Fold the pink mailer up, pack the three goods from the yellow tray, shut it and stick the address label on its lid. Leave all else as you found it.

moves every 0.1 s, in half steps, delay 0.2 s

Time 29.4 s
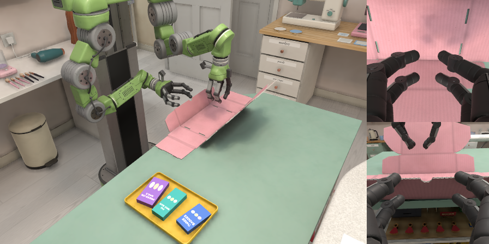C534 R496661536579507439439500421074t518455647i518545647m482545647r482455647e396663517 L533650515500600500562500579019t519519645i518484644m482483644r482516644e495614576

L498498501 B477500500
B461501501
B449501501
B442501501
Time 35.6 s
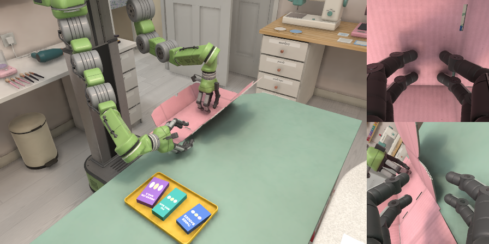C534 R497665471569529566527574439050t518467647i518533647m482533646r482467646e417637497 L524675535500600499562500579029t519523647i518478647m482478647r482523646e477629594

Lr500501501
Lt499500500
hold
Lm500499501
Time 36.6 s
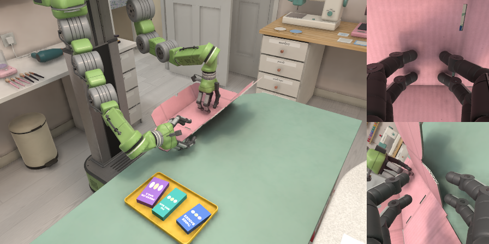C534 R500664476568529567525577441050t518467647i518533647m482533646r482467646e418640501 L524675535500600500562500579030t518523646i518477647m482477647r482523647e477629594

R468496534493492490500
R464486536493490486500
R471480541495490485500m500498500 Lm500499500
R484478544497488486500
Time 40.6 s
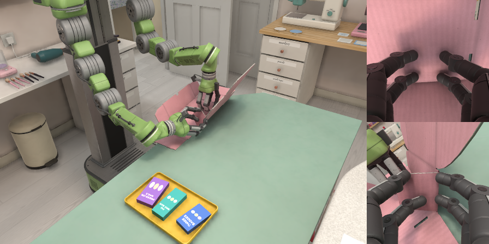C534 R513666496576520562549545426033t521469648i518517644m482517645r482491643e417654517 L524675535500600500562500579029t518523646i518478646m482478646r482522646e477629594

Rt497520494i500491497m500488496r500502499 L499508503
Rt498520494i500490497m500487495r500503498 Lm500497501
Rt498521494i500489497m500486495r500504498 Li500493502
Rt497522493i500489496m500485494r500504498 Lm500496501
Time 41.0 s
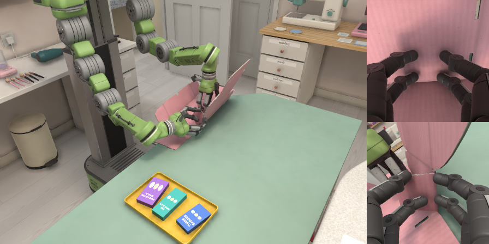C534 R512665496576519562550545426028t521471648i518514643m482517645r482493642e416654517 L524675535500600500562500579029t519523646i518478646m482478646r482522646e477629594

Rt497522493i500488496m500484494r500504499 Lt499499500
Rt497517494i500492498m500485495r500504499 Li500493502
Ri500493498m500484494r500503498
Rt498518493i500493498m500484493r500503498
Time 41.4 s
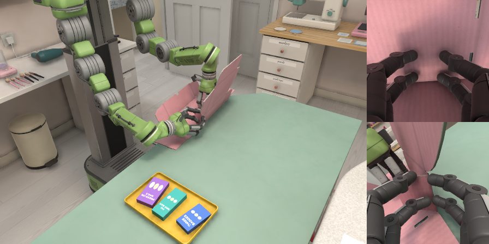C534 R513666497576519563550545426014t521478646i518507640m482513643r482497640e417654517 L524675535500600500562500579029t519523646i518478646m482478646r482522646e477629594

Ri500492497m500483493r500504498 Li500492502m500496501
Rt498518492i500492497m500482492r500504498 Lt500501500
Rt497518492i500491496m500481491r500505497
Rt497519492i500490496m500480491r500506497
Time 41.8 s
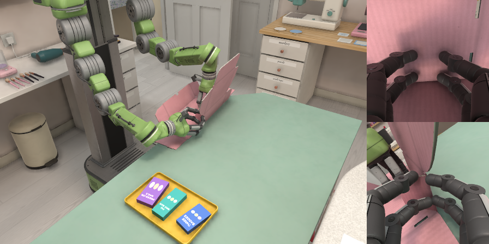C534 R512666497576519563550545426008t521480646i518504640m482512643r482499639e417654517 L524675535500600500562500579029t518522646i518478646m482478646r482522646e477629594

R502512513t498519492i500490495m500480490r500506497
R500504509499500503500t498515494i500495498m500485493r500501500 Li500492502m500496501
R496494504500500500500t498504498i500509504m500501500r500486505
R495492503496490488500t498493501i500522507m500513503r500474508 Lt501500500i500492502
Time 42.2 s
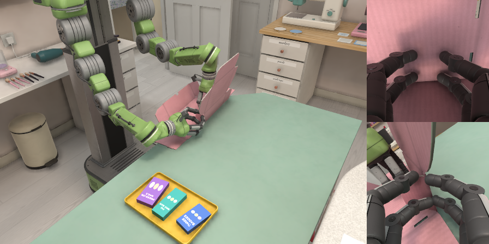C534 R512666497575519563550545426007t521481645i518504640m482512643r482500638e417654517 L524675535500600500562500579030t518523646i518478646m482477646r482522646e477629594

R495492503488478477500t498489502i500524506m500516503r500474507
R494496501485470470500t499486503i500518504m500516503
R495496498485468470500t499492501i500508501m500508501r500490502
R494496501491474478500t499496500i500502500m500502500r500493501
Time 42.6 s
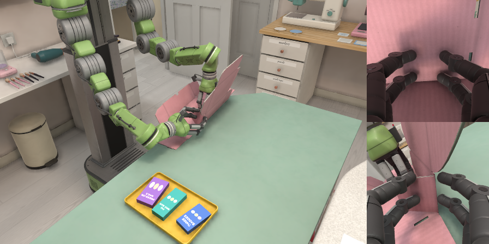C534 R511664497571515569561536429034t519475646i518524646m482524646r482477646e418652515 L524675536500600499562500579031t519523646i518476646m482476646r482522646e477629595

R495494503499484489500t499500500m500499500 Lm500497501
R494496505505488497500t500502500
R494496505508490498500t500503500r500499500 Lm500498501
R496500506i500498500 Li500494502m500498501
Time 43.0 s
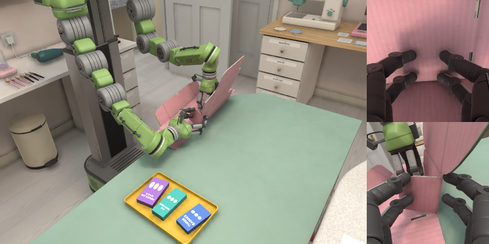C534 R510664497561508579575524439044t518469647i518529647m482529647r482469647e424643507 L524675536500600499562500579031t519523646i518476646m482476646r482522646e477629595

R496506506500498500500r500501500 Lm500498501
R496510506 Lm500498501
R496510506496500502500i500498500r500502500 Lm500498502
R499508507496500504500i500498500r500503500
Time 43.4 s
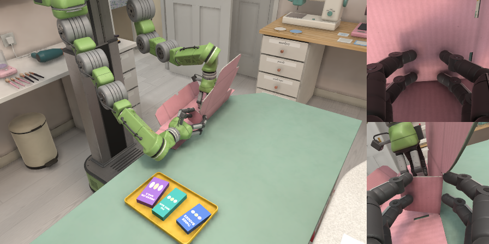C534 R509664498558506581578525442041t518472647i518529647m482528647r482469647e426639505 L524675535500600499562500579030t519523646i518477646m482477646r482522646e477629595

R499508507496500504500i500499500
R501508506494500505500
R501510506494500505500t499504499i500501500 Li500495502
hold
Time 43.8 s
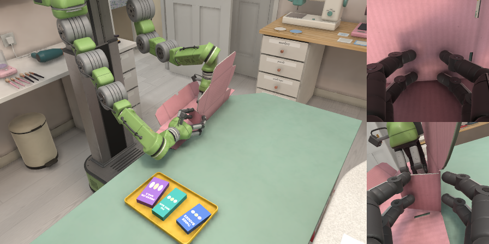C534 R509665499558509581577525442043t519469647i518527647m482528647r482472647e426641506 L524675535500600499562501579031t519523646i518476647m482477647r482522646e477629594

Rt500503499
Li500495502m500497501
hold
Rt500502500r500502500 Li500496501m500497500
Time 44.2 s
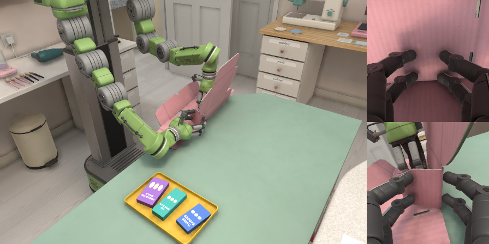C534 R509667499558512581577526441040t518473646i518529647m482529647r482472647e425642507 L524675535500600499562501579031t519523646i518476647m482477647r482522646e477629595

R505500506496500500500t500506501r500508500
R511500513t500511501r500513500
R515500517496500500500t500502500i500495499m500495499r500504499
R516500519497502499500t500507496i500481494m500481494r500514494
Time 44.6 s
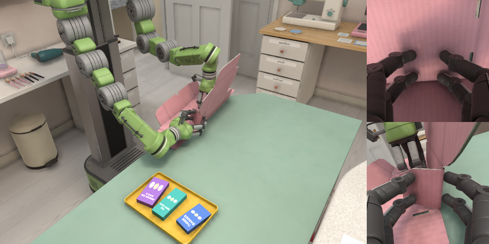C534 R509667499558512581577525441038t518476646i518529647m482529647r482474647e425642507 L524675535500600499562501579031t519523646i518476647m482477647r482522646e477629594

R518500518497504499500t500515492i500468488m500469488r500523488
R517502516500506500500t500520490i500468486m500468486r500527485 Li500497501
R514500515500506500500i500483493m500477490r500517491
R513500513500506500500t500515494i500486496m500477491r500518492
